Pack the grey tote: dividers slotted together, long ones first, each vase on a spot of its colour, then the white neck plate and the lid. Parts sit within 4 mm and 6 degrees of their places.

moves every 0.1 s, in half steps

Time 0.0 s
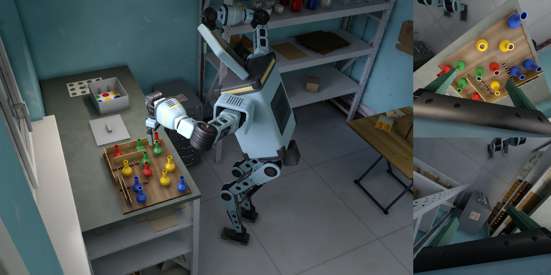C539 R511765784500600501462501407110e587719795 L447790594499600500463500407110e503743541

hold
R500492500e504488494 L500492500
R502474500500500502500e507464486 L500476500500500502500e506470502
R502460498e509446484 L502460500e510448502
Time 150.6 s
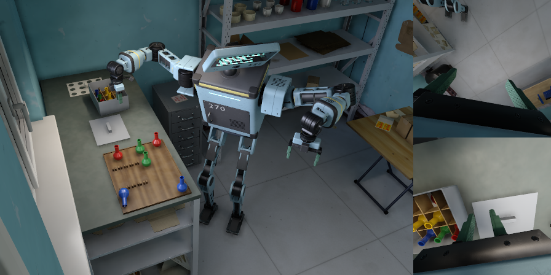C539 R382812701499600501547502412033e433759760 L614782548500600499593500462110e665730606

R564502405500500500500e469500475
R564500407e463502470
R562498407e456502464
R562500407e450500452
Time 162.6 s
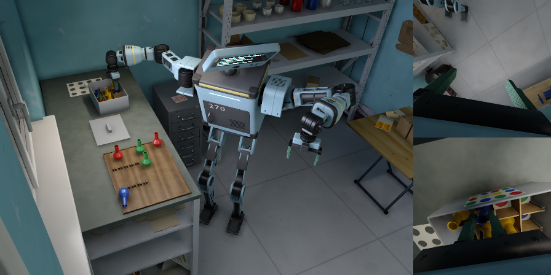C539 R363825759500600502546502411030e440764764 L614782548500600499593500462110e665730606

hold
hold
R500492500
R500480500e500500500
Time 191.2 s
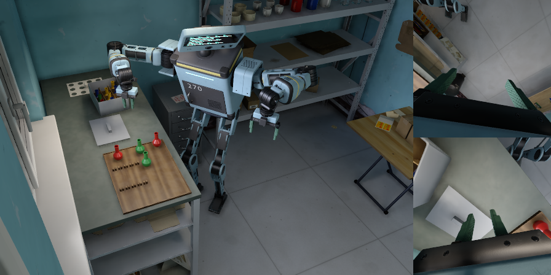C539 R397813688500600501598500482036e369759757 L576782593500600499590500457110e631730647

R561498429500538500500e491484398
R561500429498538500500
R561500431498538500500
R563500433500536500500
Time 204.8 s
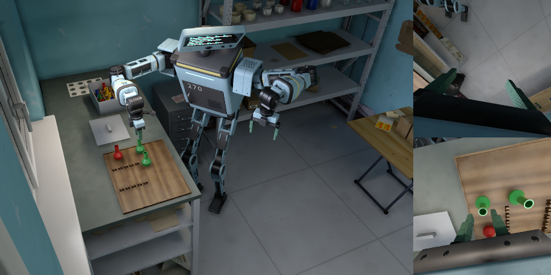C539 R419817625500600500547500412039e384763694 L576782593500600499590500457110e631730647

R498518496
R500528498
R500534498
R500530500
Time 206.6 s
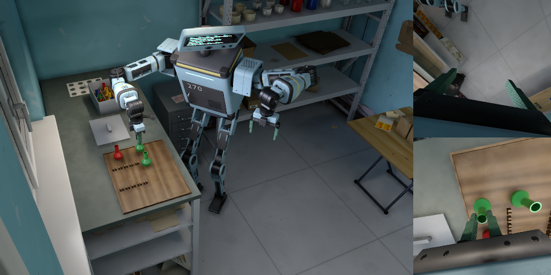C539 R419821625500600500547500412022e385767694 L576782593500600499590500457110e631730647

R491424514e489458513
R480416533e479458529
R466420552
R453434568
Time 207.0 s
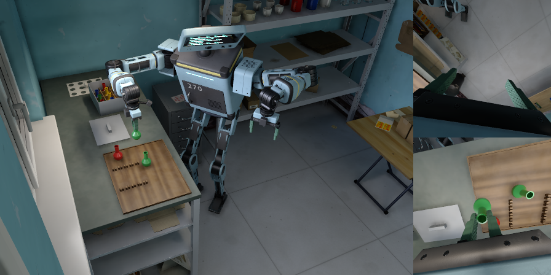C539 R413804633500600500547500412022e380758700 L576782593500600499590500457110e631730647

R448454579
R444470583
R442480587
R440490589e471498597
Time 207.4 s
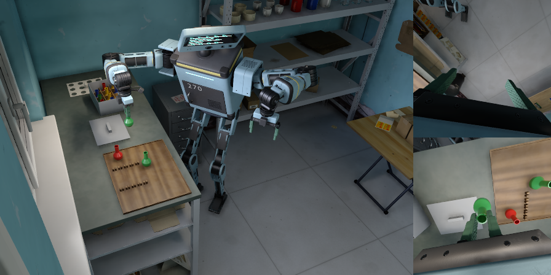C539 R401798652500600500547500412022e372757719 L576782593500600500590500457110e631730647

R438494589e477498601
R440498589e485502599
R440500589e491504603
R440502589
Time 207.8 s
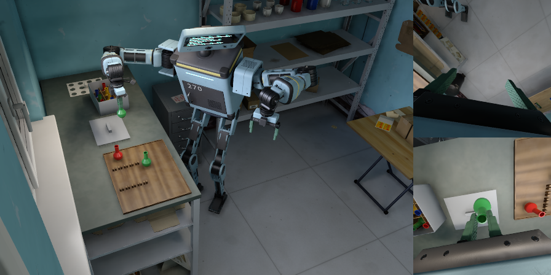C539 R388797671500600500547500412022e368757742 L576782593500600500590500457110e631730647

R440500589
R440500587
R440500589
R440500589
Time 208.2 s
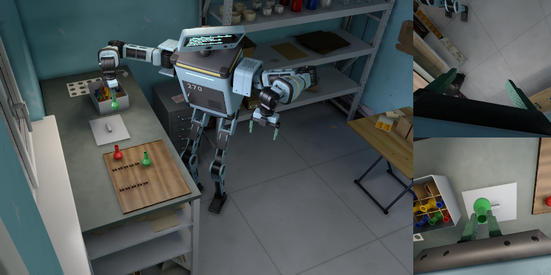C539 R375797691500600500547500412022e371758763 L576782593500600499590500457110e631730647

R440500589
R440500589
R440500589
R438500587
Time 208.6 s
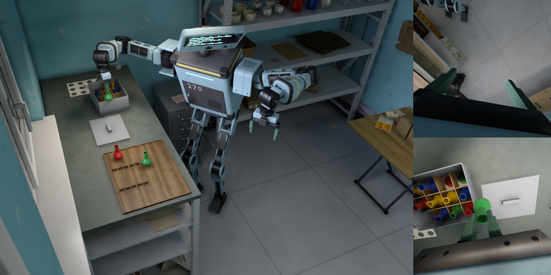C539 R361797710500600501547501412022e377759781 L576782593500600499590500457110e631730647

R438500587e533508561
R440500589e532510553
R440500589
R440500589
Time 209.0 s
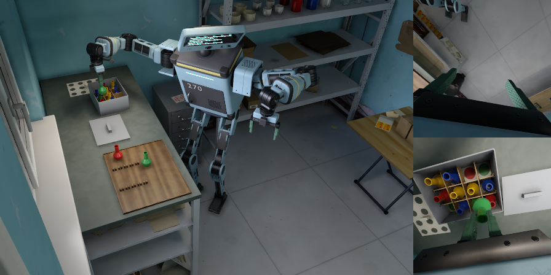C539 R350797727500600501547501412022e385760793 L576782593500600499590500457110e631730647

R440500587
R442500587
R442500585
R446502581
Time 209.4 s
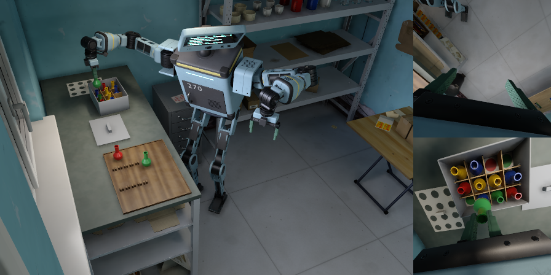C539 R335797748500600501547501412022e389760799 L576782593500600499590500457110e631730647

R453502570500500502500
R466504550
R479504529
R491504512500500500500
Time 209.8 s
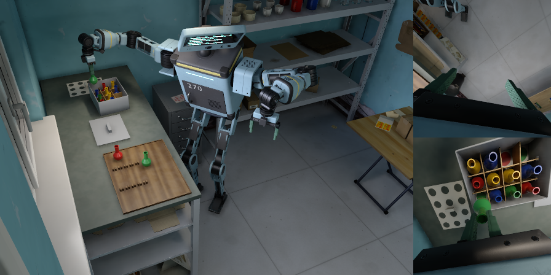C539 R329798758499600501547501412022e391759801 L576782593500600499590500457110e631730647

R496500504
R500500500
hold
R500502500
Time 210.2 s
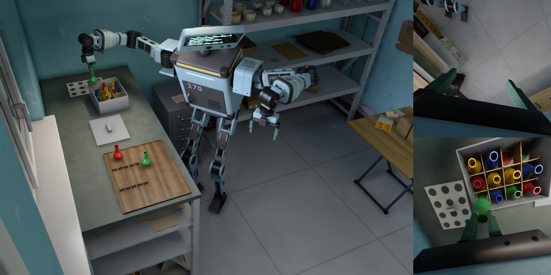C539 R329798758499600501547501412022e391759801 L576782593500600499590500457110e631730647

R500512500
R500528500
R498554498
R498574498
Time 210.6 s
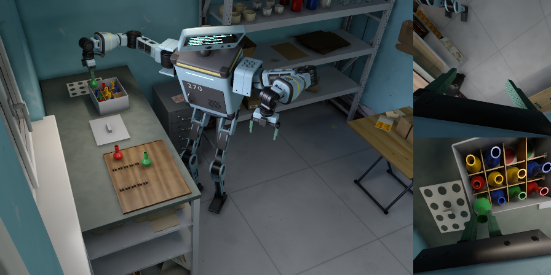C539 R328807758500600501547501412022e392759801 L576782593500600499590500457110e631730647

R500582500
R500578500
R500560500
R500540500
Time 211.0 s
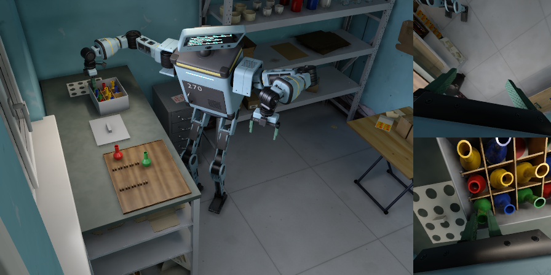C539 R329822758500600501547501412022e392760802 L576782593500600499590500457110e631730647

R500526500
R500518500
R500510500
hold
hold
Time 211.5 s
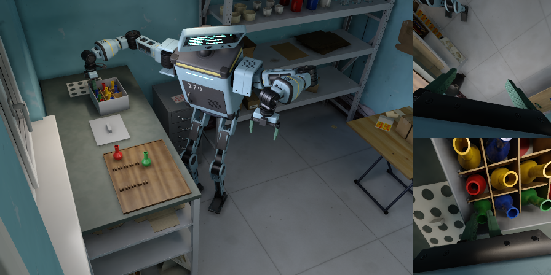C539 R329825758500600501547501412022e392760801 L576782593500600499590500457110e631730647

hold
R500502500500500500510
R500502500500500500509
hold
hold
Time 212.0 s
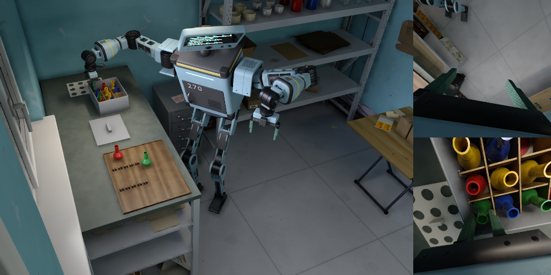C539 R329826758500600501547501412031e392760801 L576782593500600499590500457110e631730647

R500492500
R500480500e502506502
R502460498
R504440492
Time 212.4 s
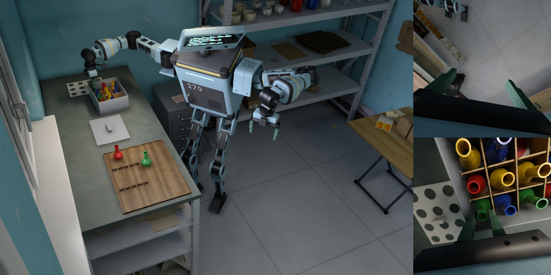C539 R329821758499600501547501412031e392760802 L576782593500600500590500457110e631730647

R513442471
R525466441
R536488414
R541498402
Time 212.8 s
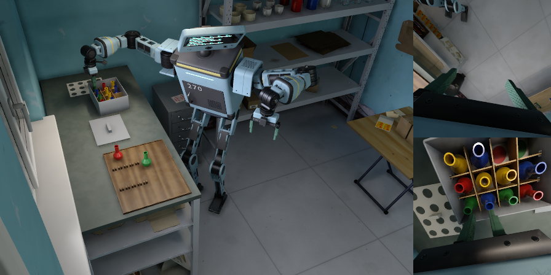C539 R334813746499600501547501412031e390759799 L576782593500600499590500457110e631730647

R543500398500500500503e470506465
R545500396e464508454
R545498396500500500500
R545500396
